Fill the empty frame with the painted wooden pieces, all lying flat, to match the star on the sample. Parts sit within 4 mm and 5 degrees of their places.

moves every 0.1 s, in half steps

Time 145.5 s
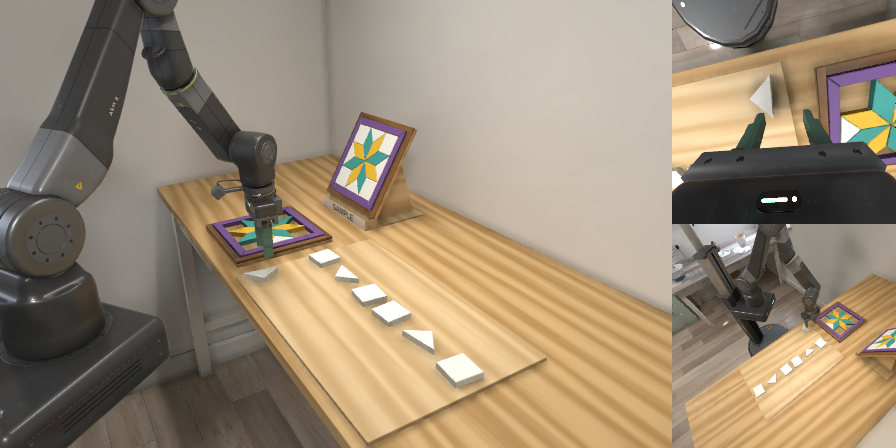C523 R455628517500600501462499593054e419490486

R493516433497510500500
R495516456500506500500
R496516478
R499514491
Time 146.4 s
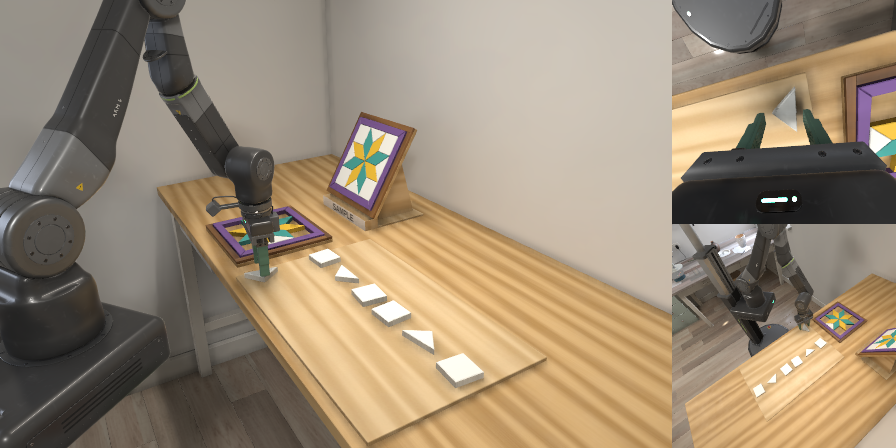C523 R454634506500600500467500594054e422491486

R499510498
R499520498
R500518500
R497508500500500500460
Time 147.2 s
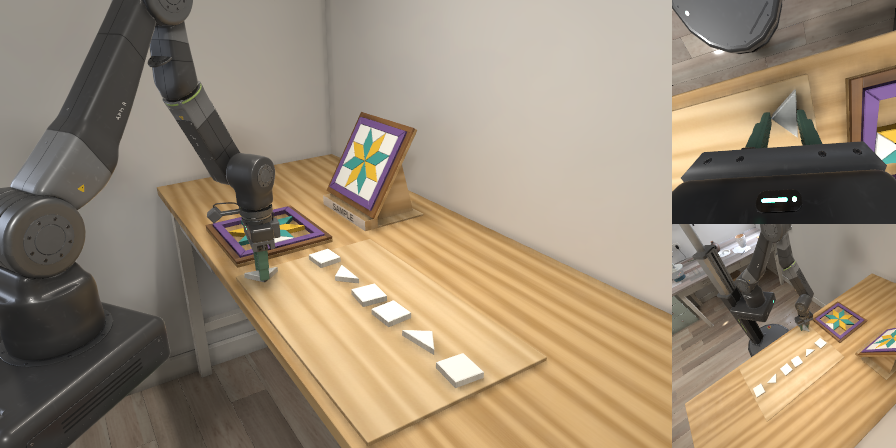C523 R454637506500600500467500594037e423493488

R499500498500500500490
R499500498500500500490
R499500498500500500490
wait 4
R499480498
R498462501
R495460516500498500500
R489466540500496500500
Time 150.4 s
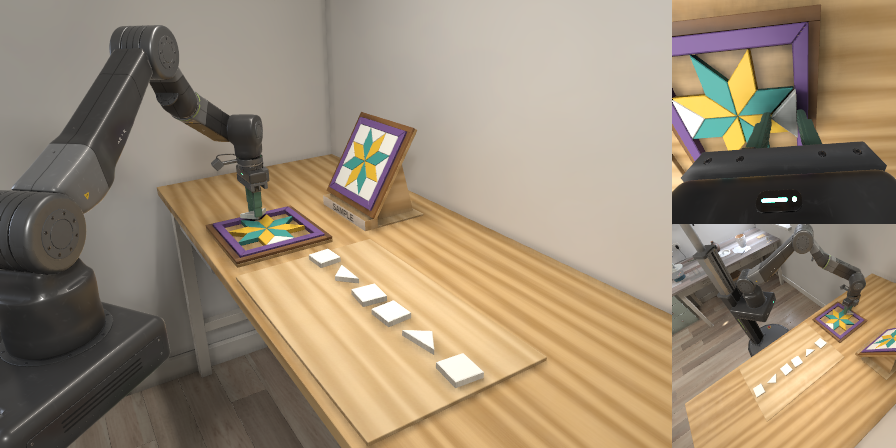C523 R439633585500600500451500587037e406519517

hold
hold
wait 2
R500500497
R500504497
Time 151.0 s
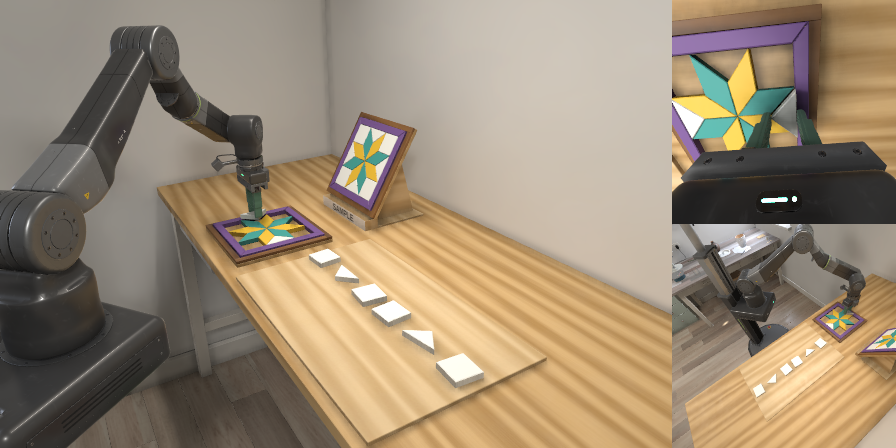C523 R439633584500600500451500587037e406519517

R500508497
R499510498
R499510498
R499508498
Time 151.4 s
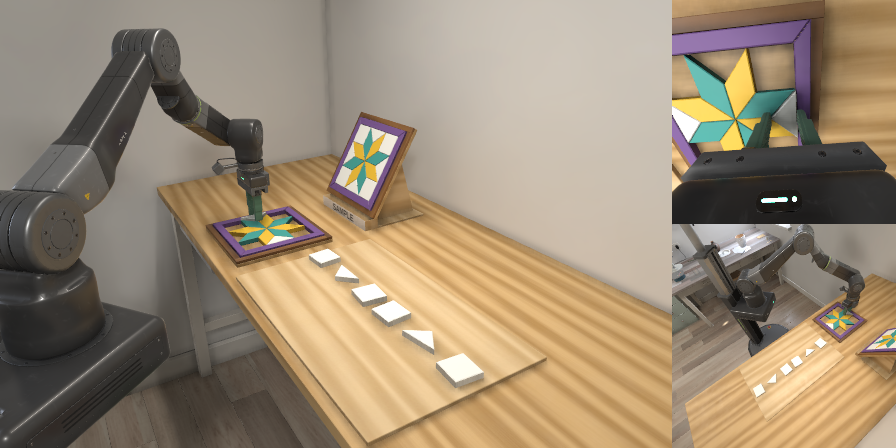C523 R439636584500600500451500587037e406521518

R502504499
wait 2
R499498498
R499498498500498500510
hold
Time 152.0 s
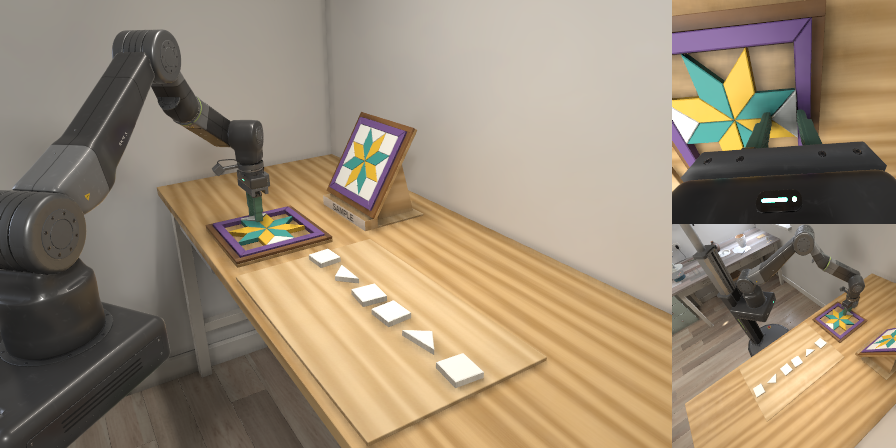C523 R439636584500600500451500587037e406521518

hold
hold
hold
hold
R500484497
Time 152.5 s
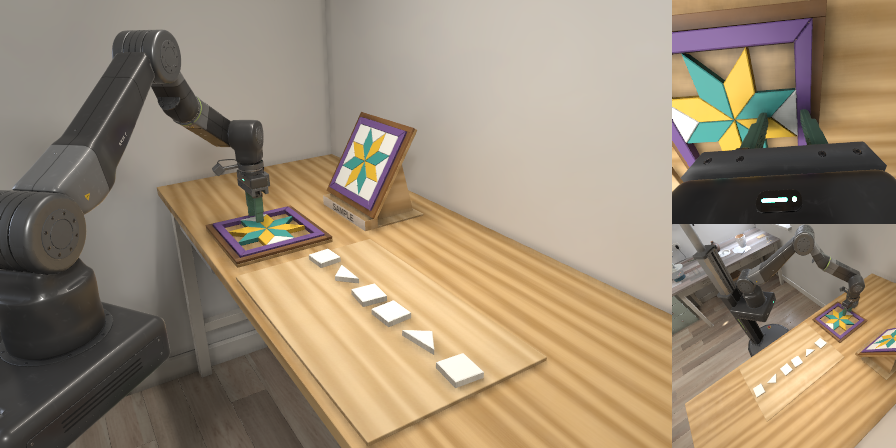C523 R439636584500600500450500587047e406521518

R502468496500500500507
R513460481502490499500
R526460461500476500500
R544462438500462500500
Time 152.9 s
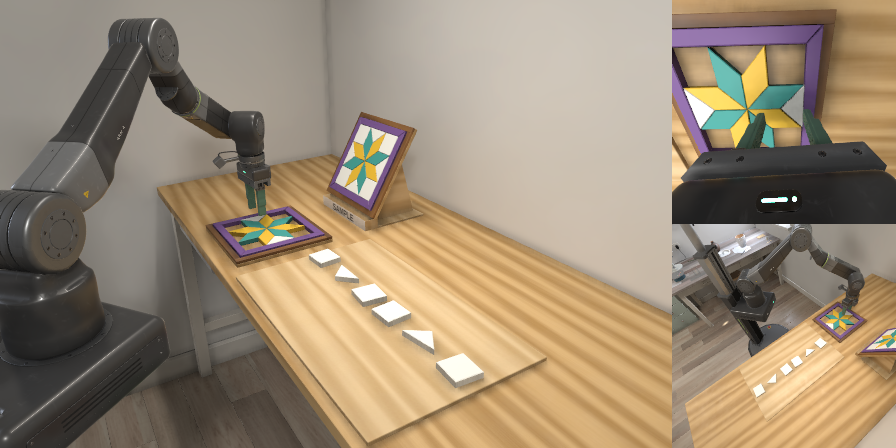C523 R442629580500600500443500582054e407515514

R558468420500452500500
R568474406500450500500
R573480400498450501500
R574490397498448501500
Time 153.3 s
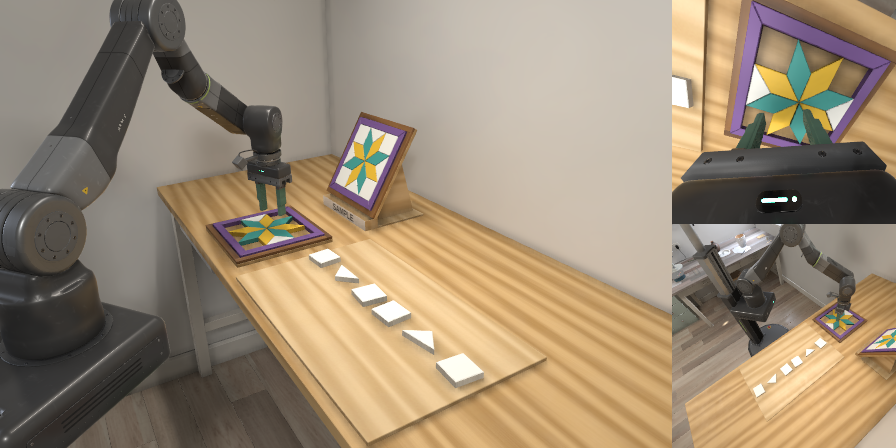C523 R456623561500600500417500556054e415504504

R575496399500448500500
R575498399500450500500
R574498397499450498500
R574500397499448498500
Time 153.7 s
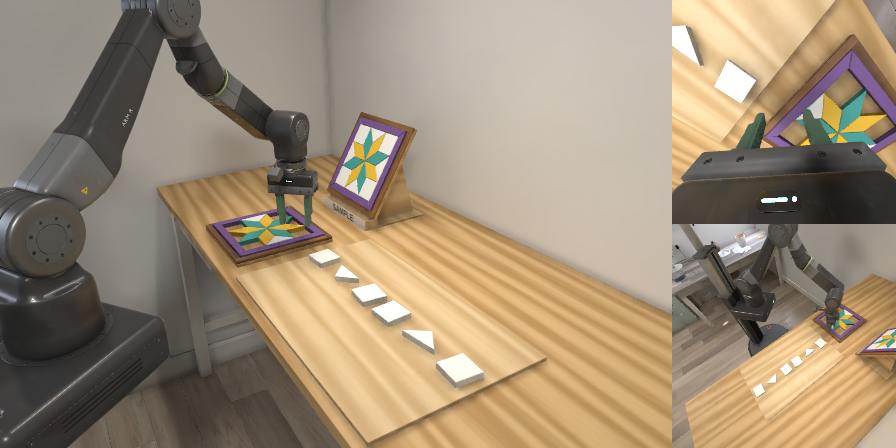C523 R473623539500600500402500520054e425498493

R573502400499448498500
R573508400499448498500
R571514401500448500500
R563518410500450500500
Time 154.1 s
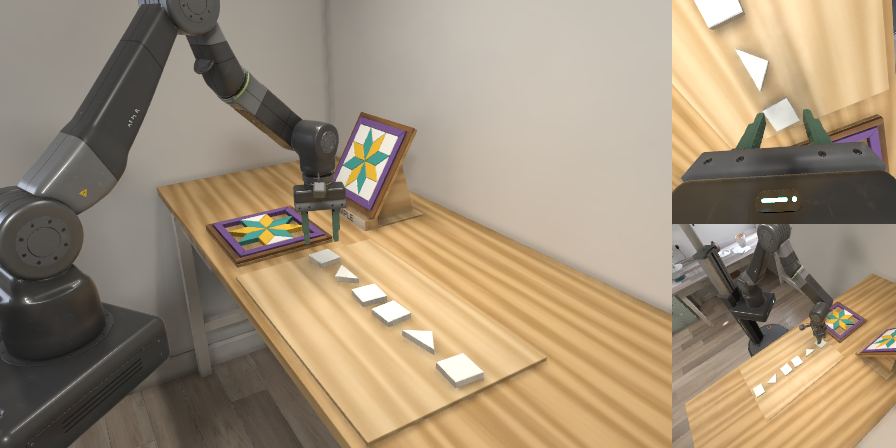C523 R487624519500600500401500485054e436497483

R554522424499452498500
R537526446499460498500
R522528466499472498500
R511522485499486498500
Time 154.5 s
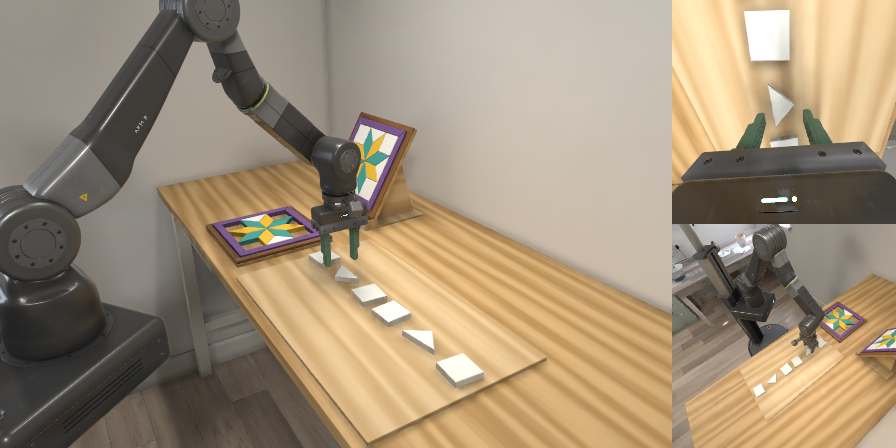C523 R498631504500600500412500453054e445500479

R501516494
R497510500
hold
R497500500
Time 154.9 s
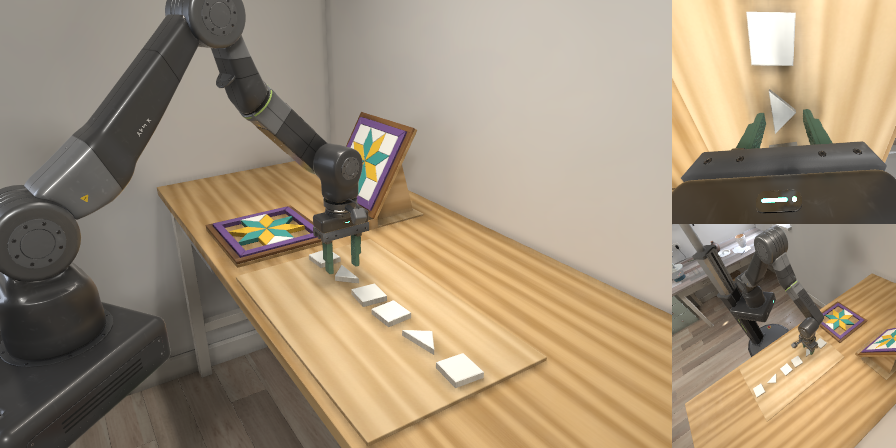C523 R498634504500600500413500451054e446502480

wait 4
R497498500
hold
hold
R497510500
R496520501
R496518501
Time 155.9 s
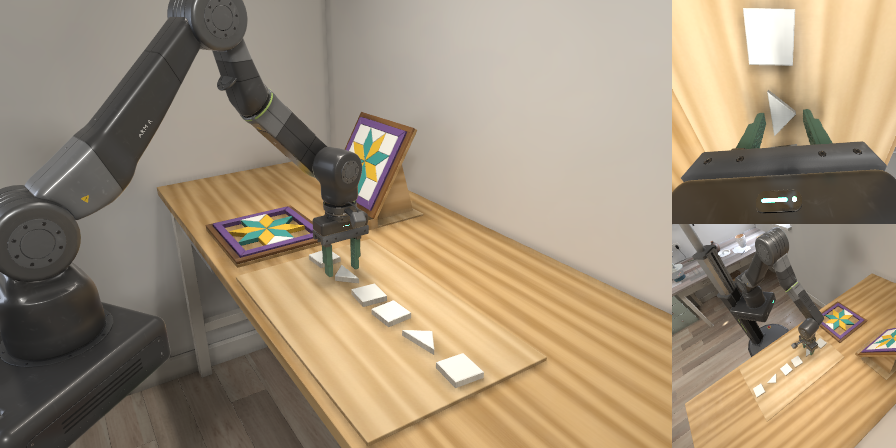C523 R498636504500600500413500451054e447504481

R498508501500500500460
R499502498500500500460
R499500498502500499460
hold
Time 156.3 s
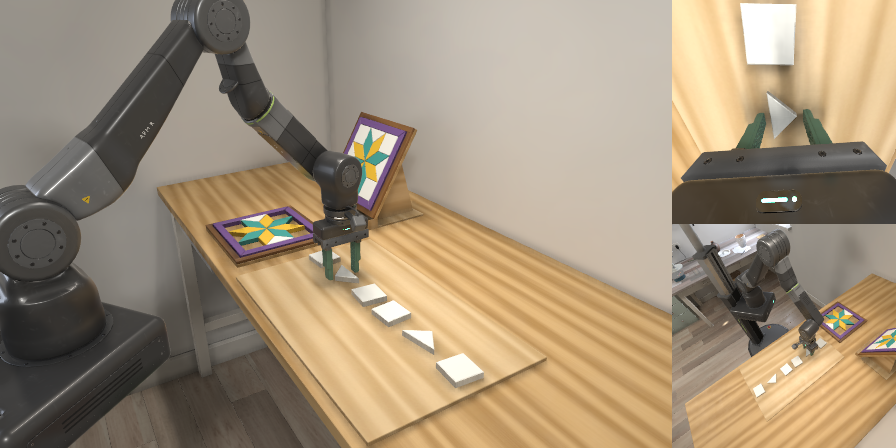C523 R498638504500600500413500451054e447504481

R497498500500500500500
R497498500500500500463
hold
hold
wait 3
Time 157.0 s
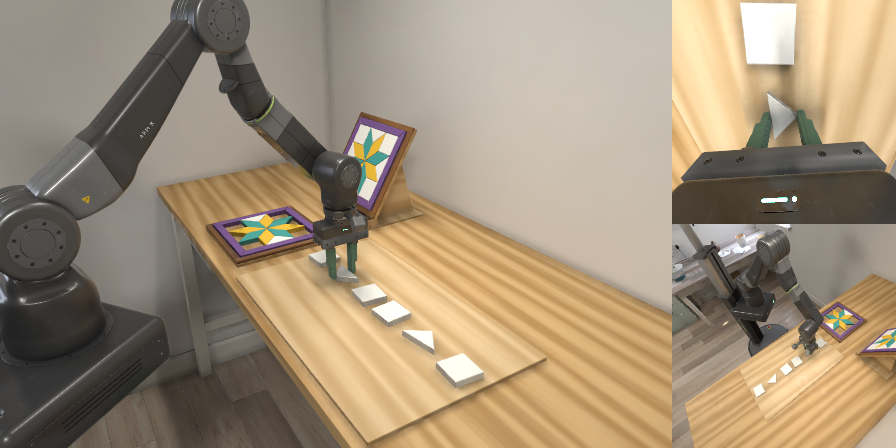C523 R498638504500600500413500451037e447504481

R499478498
R497460502
R487458517
R480466537
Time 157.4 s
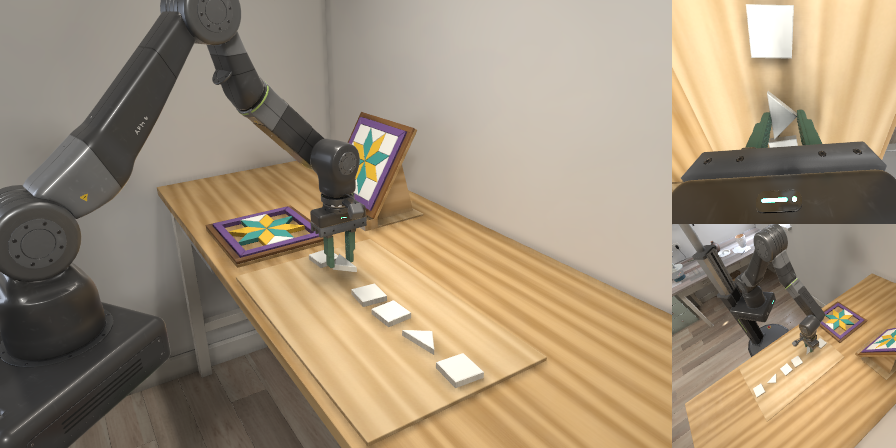C523 R497631507500600500413500451037e444501480

R470470561
R458476582
R452482597
R449486604
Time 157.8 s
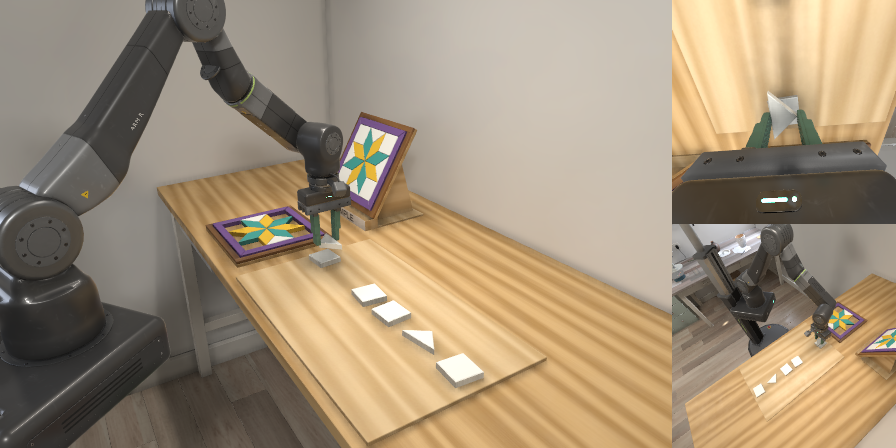C523 R488626526500600500413500451037e437500487

R449492604
R450496605
R449498606
R448500605
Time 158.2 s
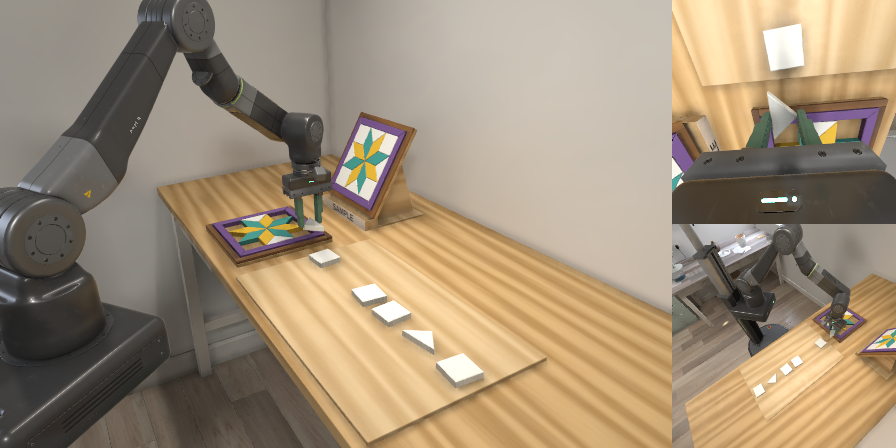C523 R477625549500600500413500451037e429505498

R449502604
R451506603
R455512592
R462514577
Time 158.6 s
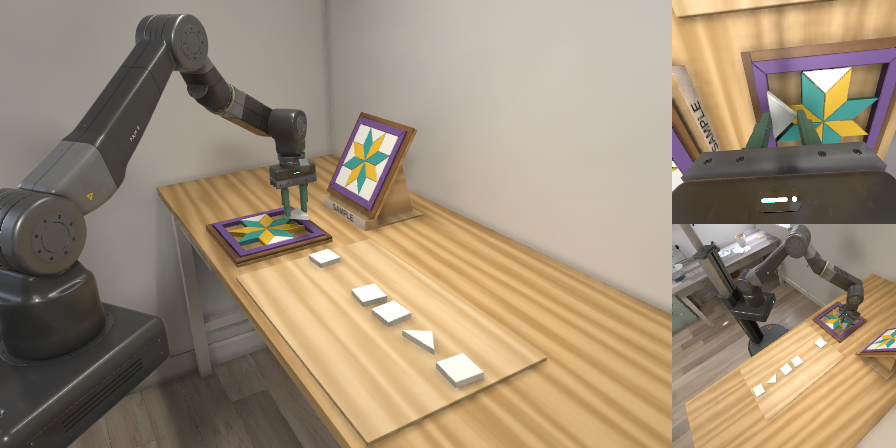C523 R467628571500600500413500451037e422514509

R473518554
R483520535
R492518516
R497514502
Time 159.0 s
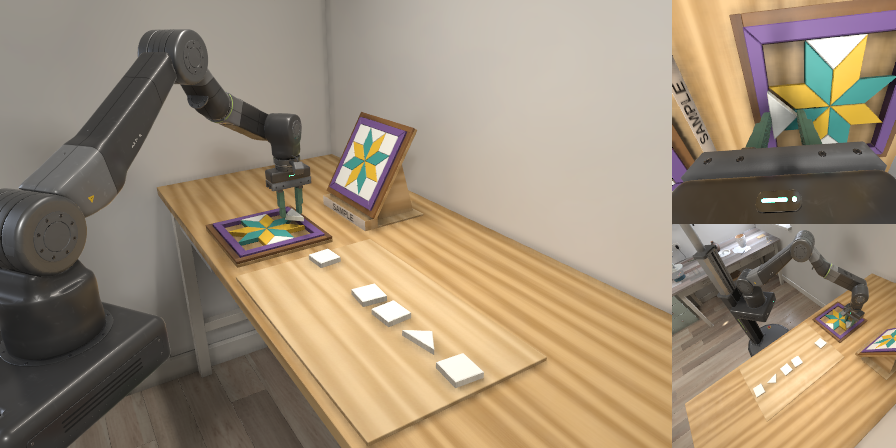C523 R464632578500600500413500451037e420521514

R499508498
R500504497
hold
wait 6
R500500497
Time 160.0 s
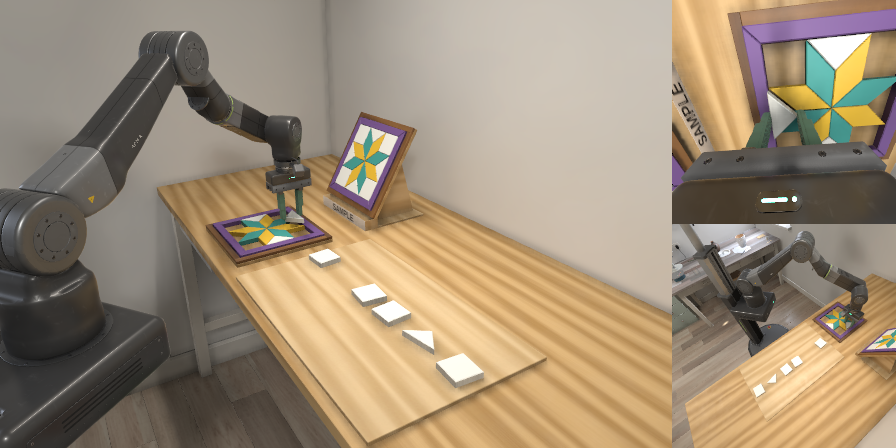C523 R464633577500600500413500451037e420522514

R502504499
R502508499
R499508498
R499508498
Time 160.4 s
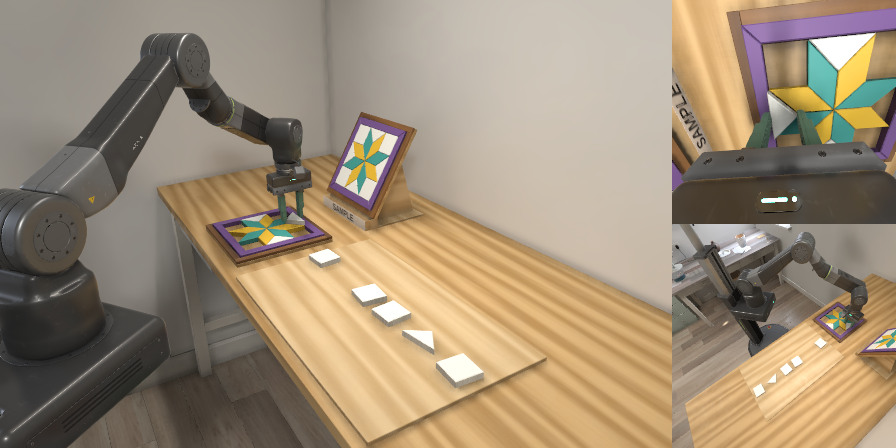C523 R465635577500600500413500451037e421523515

R499510498
R499508498
R499504498
hold
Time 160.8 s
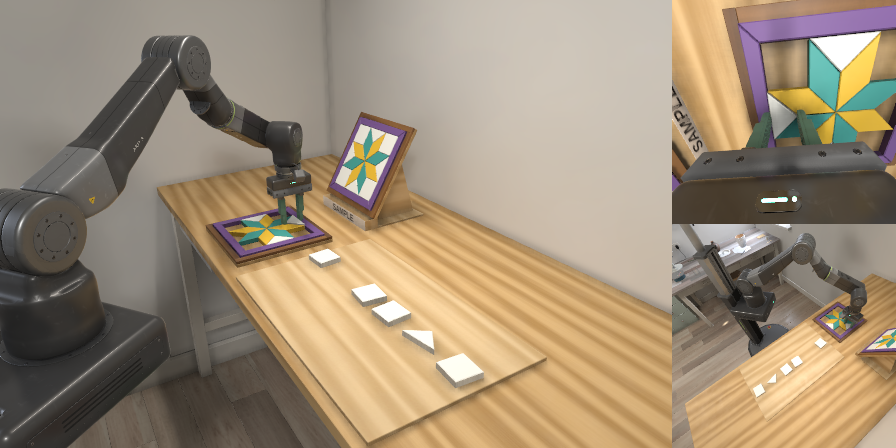C523 R464637577500600500413500451037e421524515

hold
R499498498500500500510
hold
hold
hold
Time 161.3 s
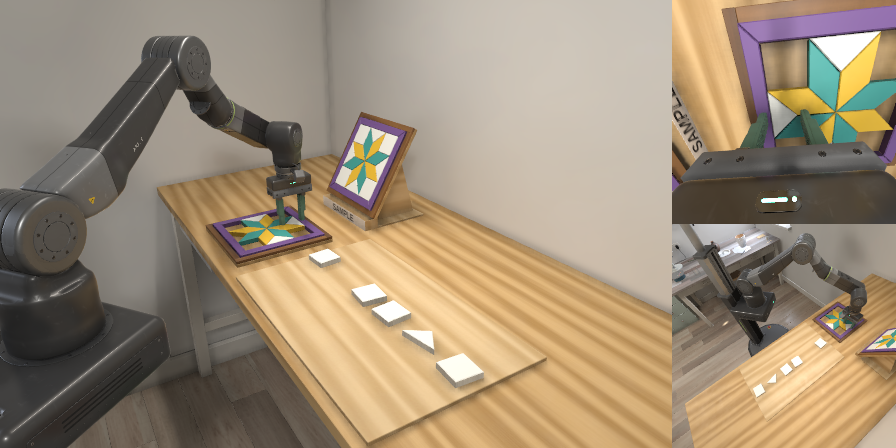C523 R464637577500600500413500451047e421524515

hold
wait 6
R500482500
R502466496500500500507
R510458480
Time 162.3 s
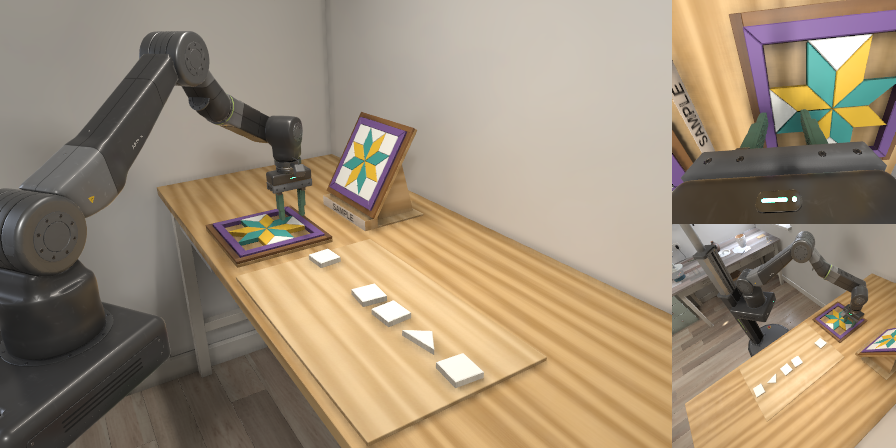C523 R465632577500600500413500451047e421522514

R519462459500498500500
R532464435500496500500
R545468415
R553474402500496500500
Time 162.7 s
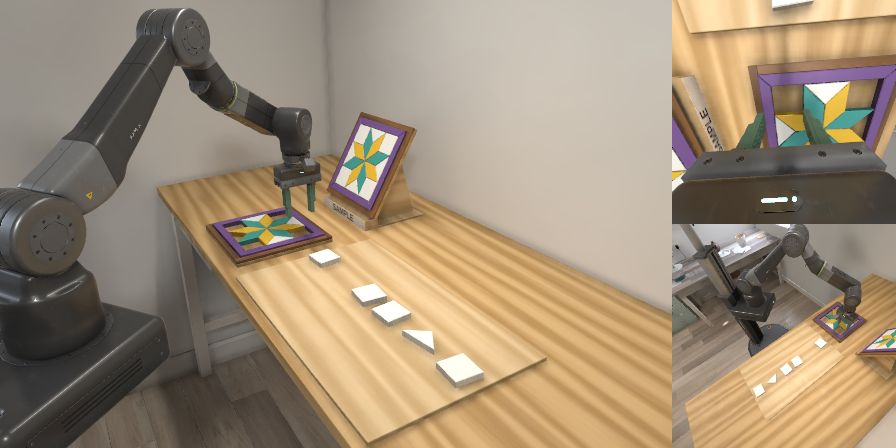C523 R473625562500600500414500449054e424512506

R555480396
R556488393498496501500
R556494393
R556498393500496500500
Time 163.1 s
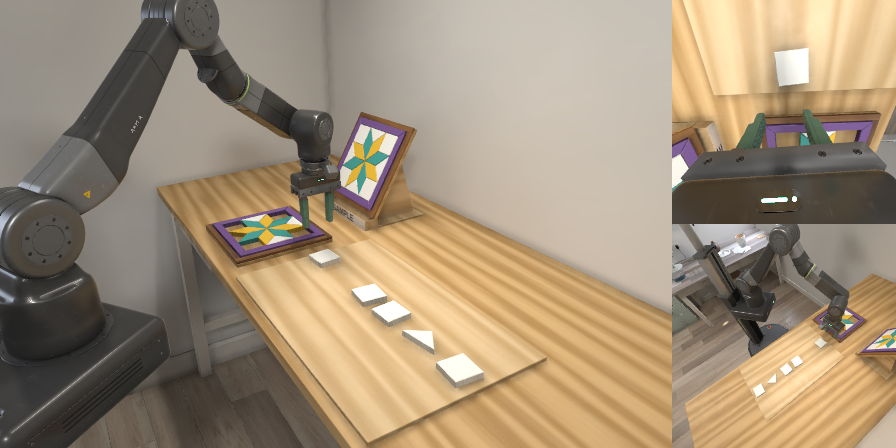C523 R484623541499600500415500447054e432504494

R556498393
R554498391499496498500
R556498393499496498500
R554498394499496498500
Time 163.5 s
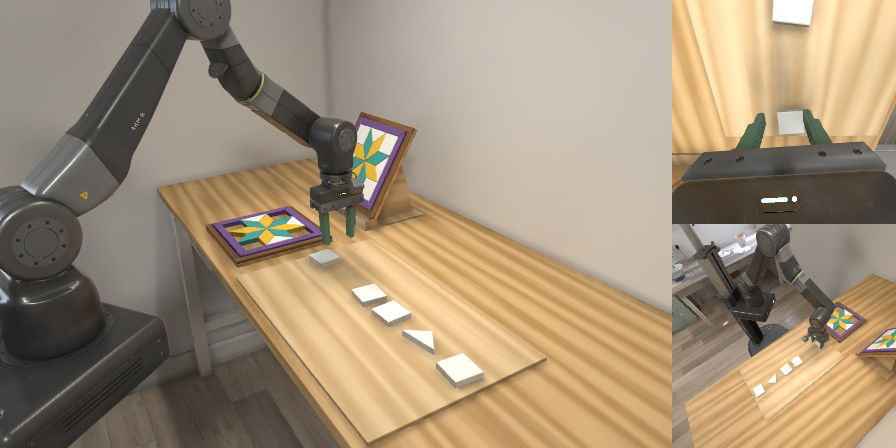C523 R498623515500600501417500444054e440499483

R554498394
R556498393500496500500
R556498393500496500500
R554498394499496498500
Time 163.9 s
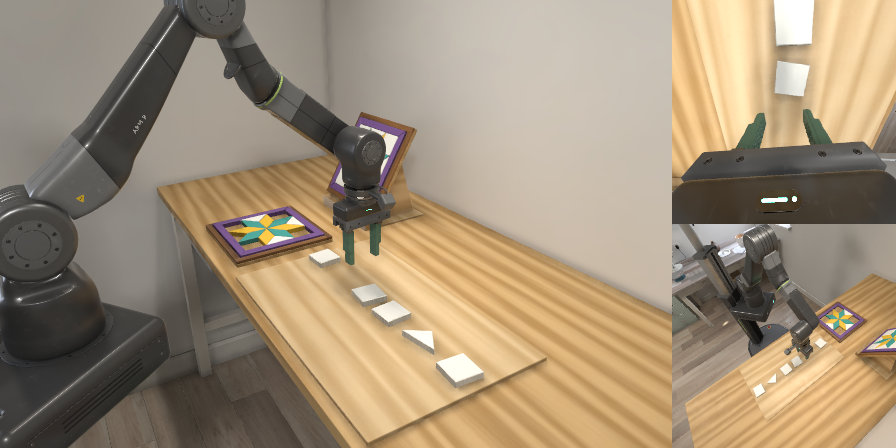C523 R510623491500600501419500442054e448498471

R554498394497496500500
R554500394
R556502393500496500500
R554508394
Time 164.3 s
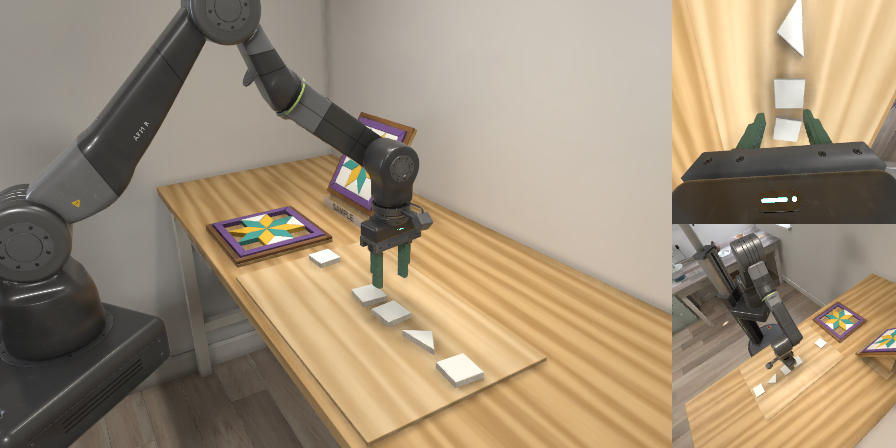C523 R523623468499600501420500439054e457499459

R554514397499496498500
R548518406499496498500
R541522421499496498500
R528526443
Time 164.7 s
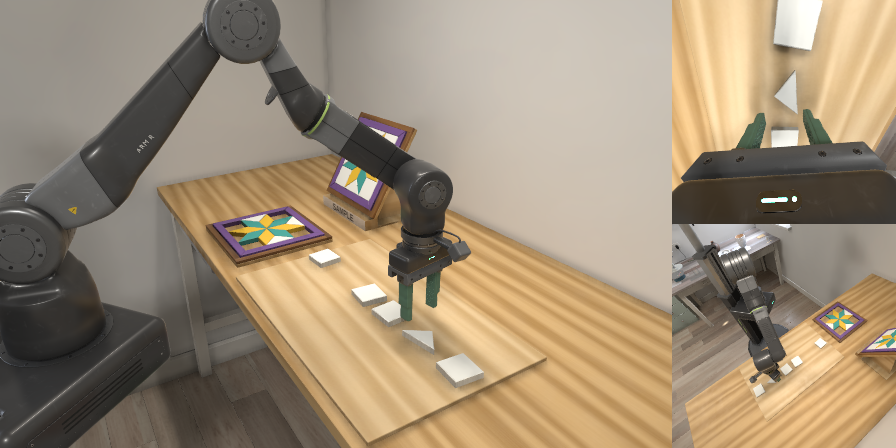C523 R533628449500600500422500437054e465505448

R516526464
R505522484
R502516496
R498510501
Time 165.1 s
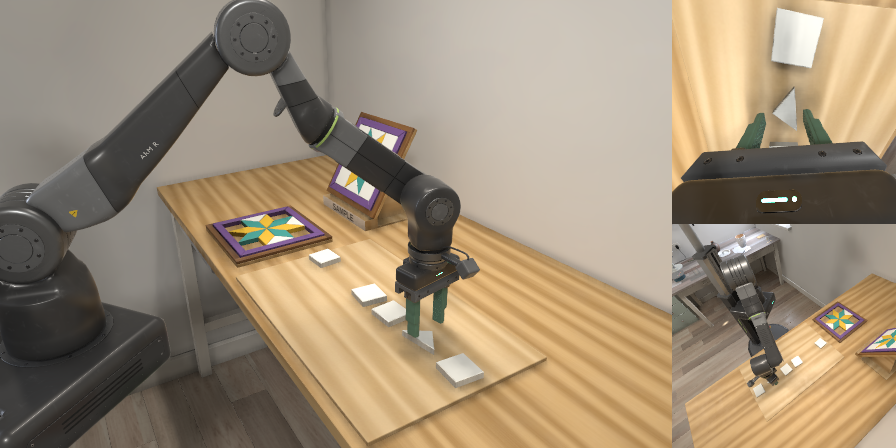C523 R535633445500600500422500437054e469509446

R497504500
R497500500
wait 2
R497498500
hold
R497498500
R496498501
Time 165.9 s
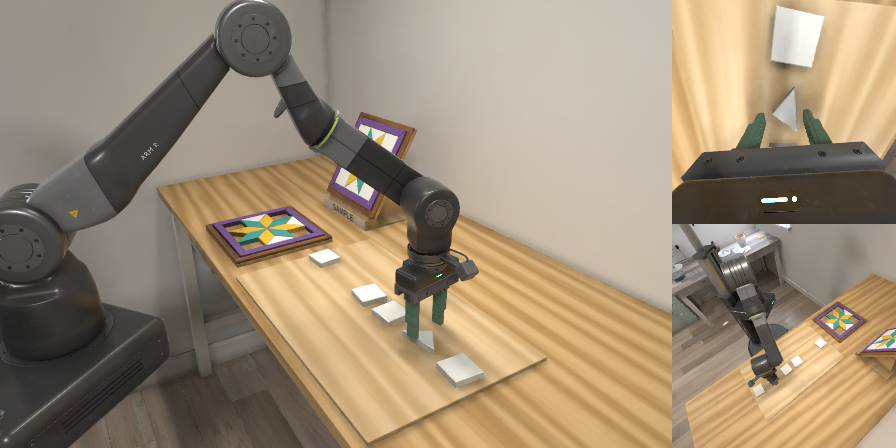C523 R534634445500600500422500437054e469509447

hold
hold
hold
R497508500500498500500
R497518500
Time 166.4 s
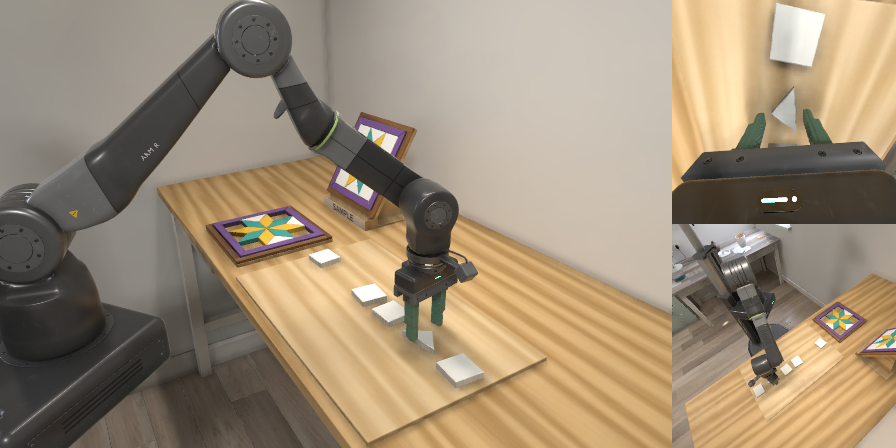C523 R534635446500600500423500437054e469509447

R497518500
R499510498500500500460
R497504500500500500460
R497500500500500500460
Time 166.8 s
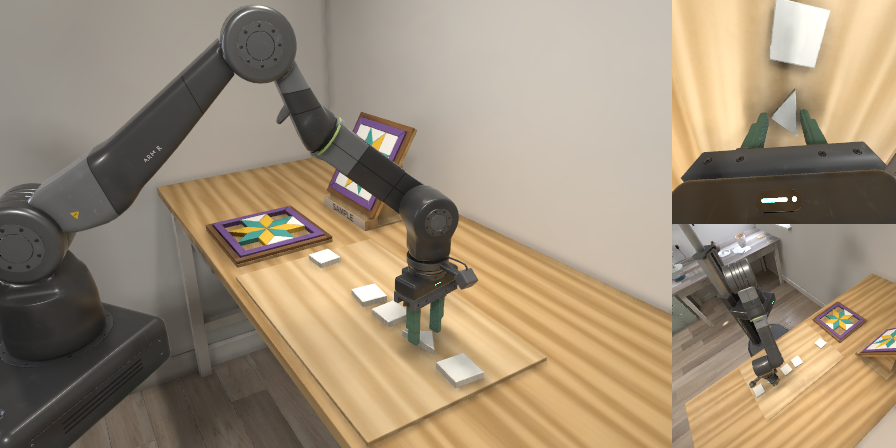C523 R534637446500600500423500436037e471511447

R497498500502500499460
R499498498502500499490
R499498498500500500490
R497498500500500500490
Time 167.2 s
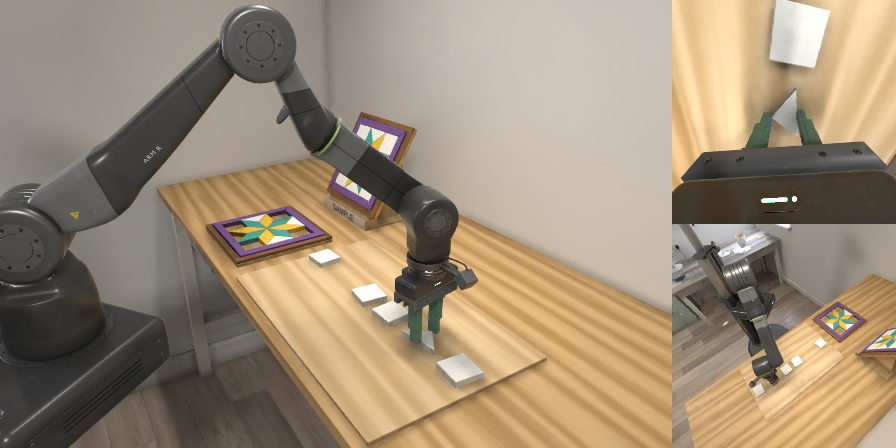C523 R534637446500600500423500436037e471511447

hold
hold
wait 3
R497480500
R497462502
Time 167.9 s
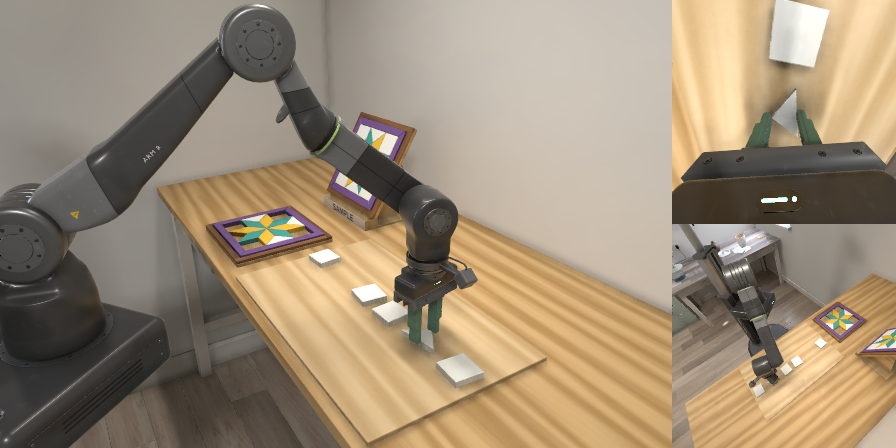C523 R534636446500600500423500436037e470510447

R483458515
R469464532500502500500
R450470554
R433474571500504500500
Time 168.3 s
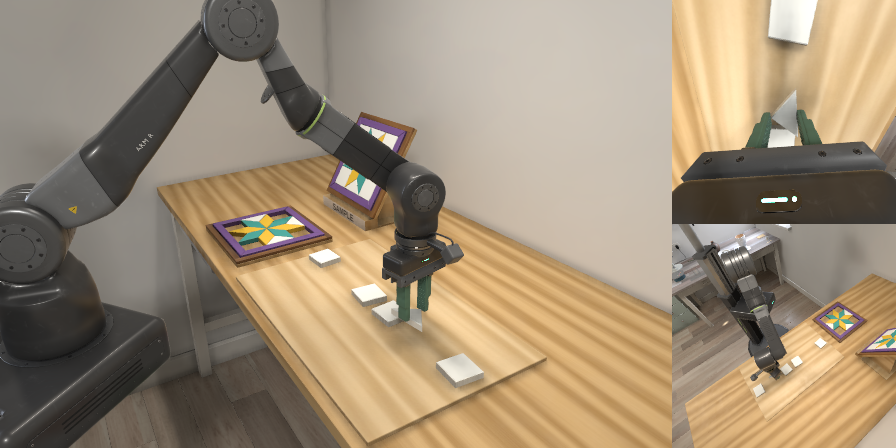C523 R528628453500600500422500437037e463503450

R421480582500504500500
R418486587500504500500
R417492590501504502500
R414496590501504502500
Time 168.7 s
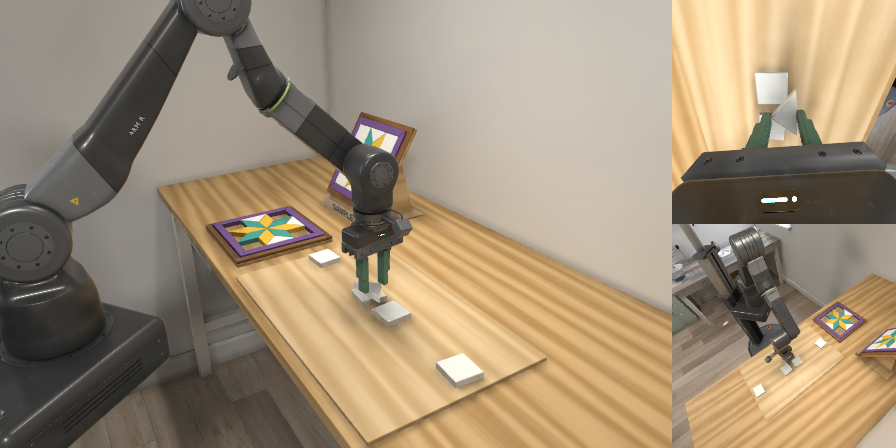C523 R511625472500600500420500440037e452496460

R414498590500504500500
R414498590500504500500
R414498590
R415498591501504502500
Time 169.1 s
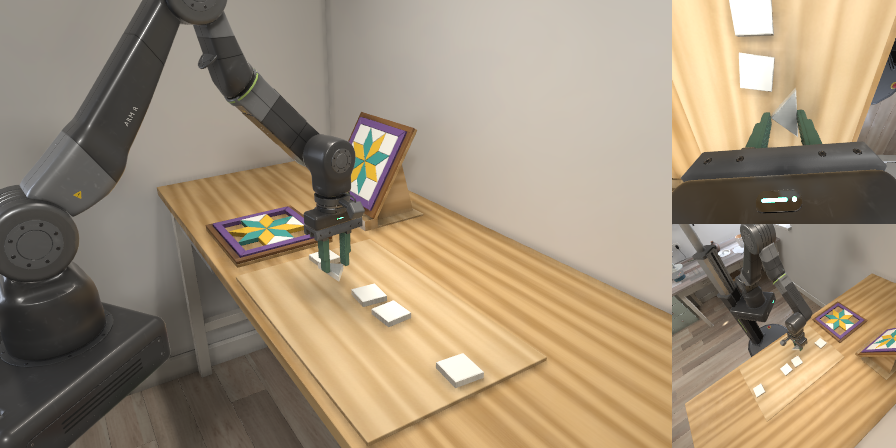C523 R492625492500600500419500442037e441492472

R415498591
R414498590501504502500
R414498590
R416498588502504499500
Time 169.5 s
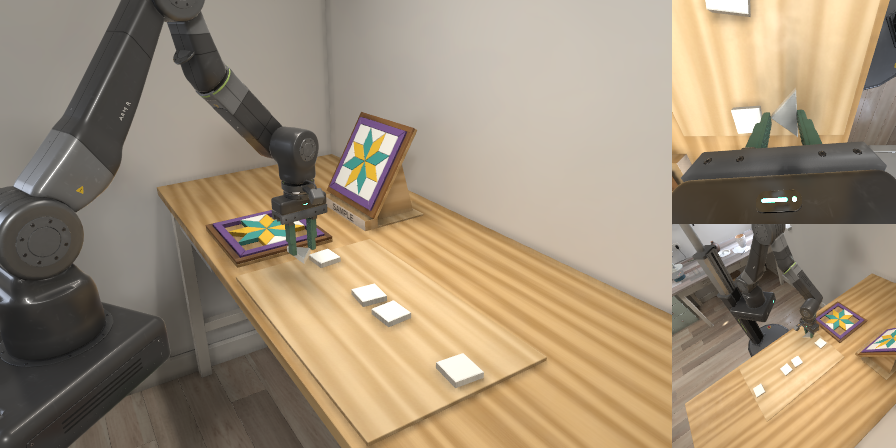C523 R474625512500600500417500444037e429492482

R417498590
R415498591501504502500
R415498591501504502500
R416500588501504502500
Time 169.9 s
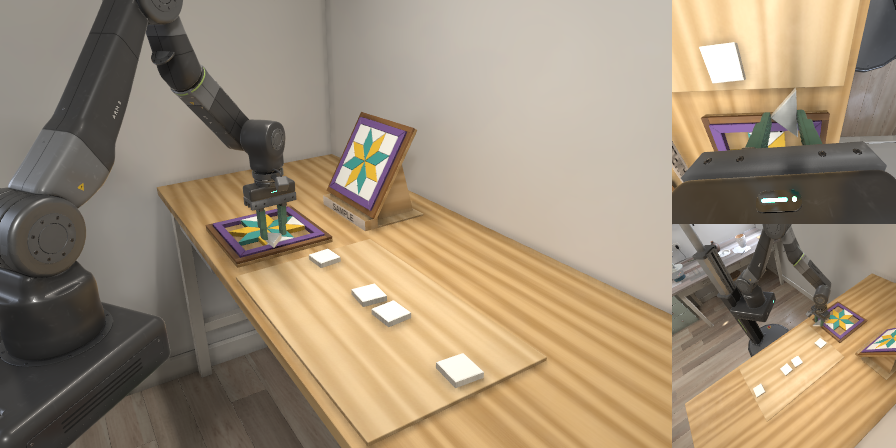C523 R458625530500600500415500447037e417493492

R416504588500504500500
R419506589500504500500
R427512580
R438516565501502502500
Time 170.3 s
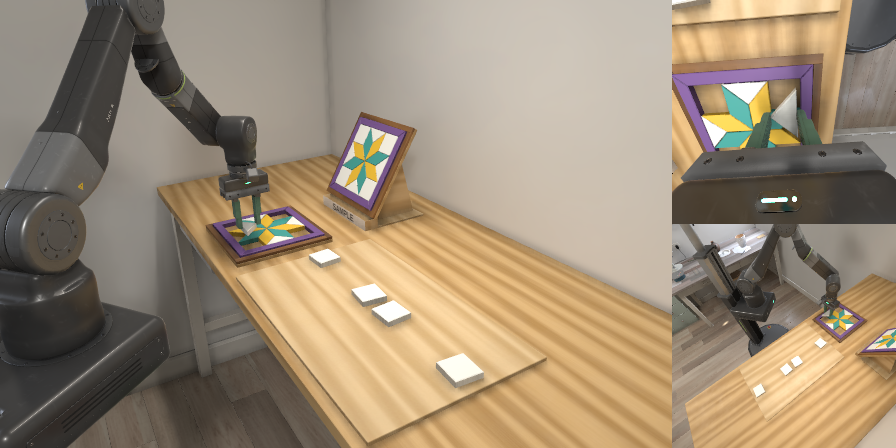C523 R439627552500600499414500449037e406498501

R456518545501504502500
R471518528
R488518514
R497514502
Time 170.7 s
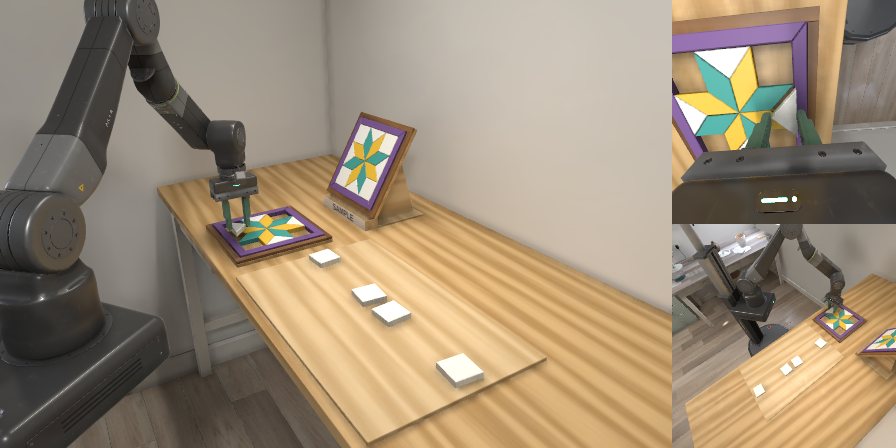C523 R432631560500600499413500451037e403503506

R500510497
R500504497
R500500497502500499500
hold
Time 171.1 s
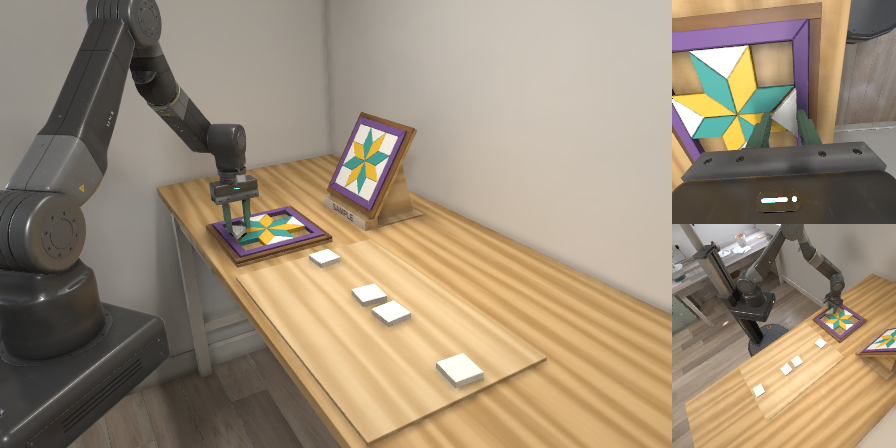C523 R432633559500600500413500451037e403503507

R499498498
hold
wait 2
R502500499
R503500498
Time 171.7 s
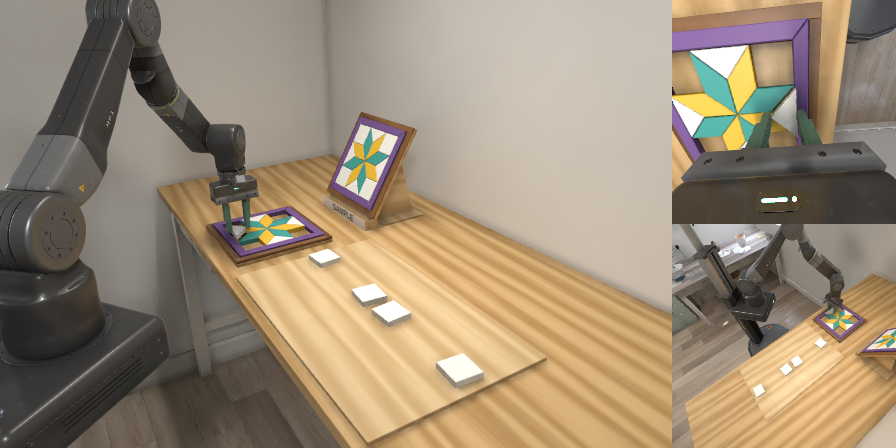C523 R432633559500600500413500451037e403503507

hold
hold
hold
hold
R499502498
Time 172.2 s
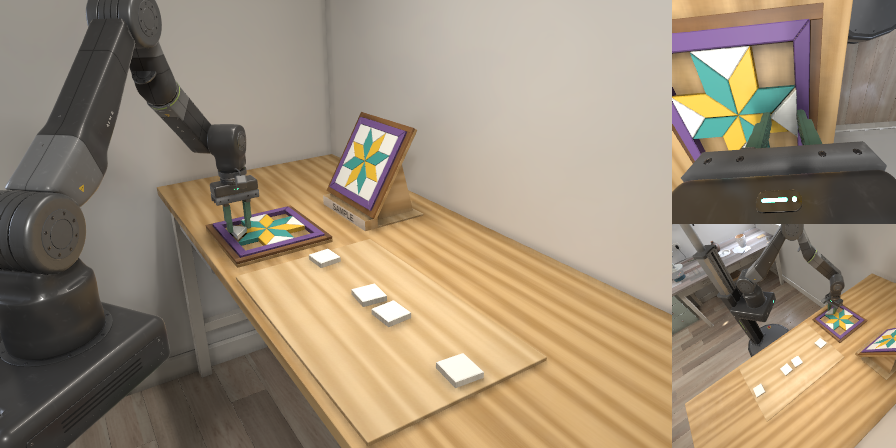C523 R432633559500600500413500451037e403503507

R499504498
R499508498
R500510497
R500510497
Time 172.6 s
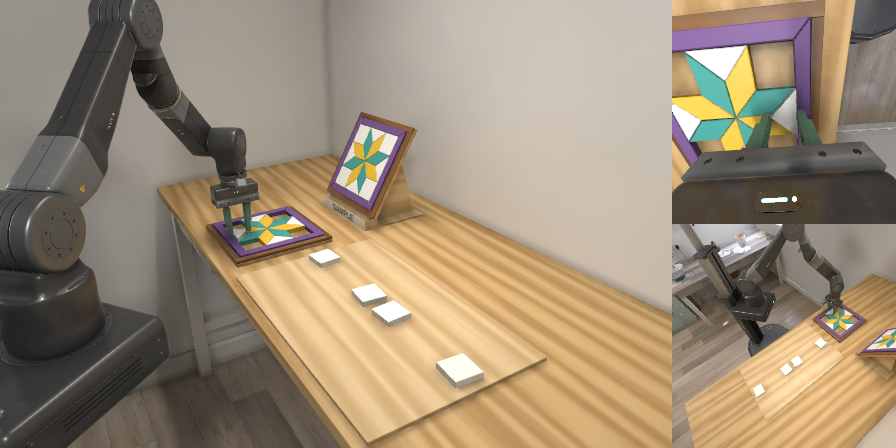C523 R432635559500600500413500451037e403504508

R500508497
R499504498
hold
hold
R500500497500500500510
